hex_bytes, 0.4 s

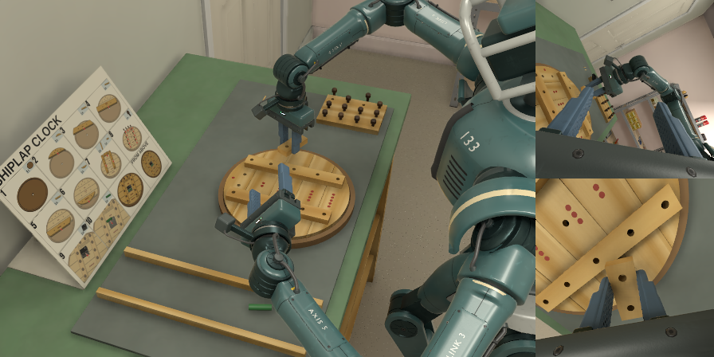R 42 962 1159, 0 100 0, -70 0 71, 28. L -7 783 831, -2 0 100, 64 -77 1, 73. Base. Camera 1054, -1 68 73, 100 1 0

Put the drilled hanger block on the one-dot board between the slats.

C6794E81F7F481238AFF8800800800800800800564800800800
